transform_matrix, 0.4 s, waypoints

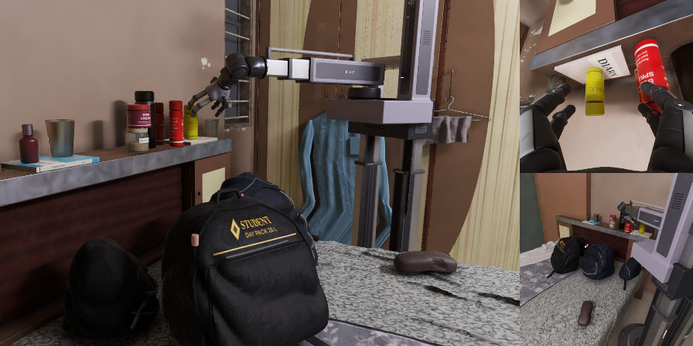R 737 -145 527, 23 -72 -66, 96 29 2, 100, tips 19 -58 147, 18 58 147, -18 58 146, -18 -58 146. Camera 1339 1399 583, -48 -86 -18, -88 48 2
matrix: -0.179 0.957 0.229 0.737 0.635 0.290 -0.716 -0.145 -0.751 0.017 -0.660 0.527; gripper: 0.100; thumb: 0.019 -0.058 0.147; index: 0.018 0.058 0.147; middle: -0.018 0.058 0.146; ring: -0.018 -0.058 0.146

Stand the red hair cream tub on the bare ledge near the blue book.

matrix: -0.231 0.915 0.330 0.861 0.577 0.402 -0.711 -0.035 -0.783 0.026 -0.621 0.537; gripper: 0.101; thumb: 0.019 -0.058 0.146; index: 0.018 0.059 0.147; ring: -0.018 -0.059 0.146
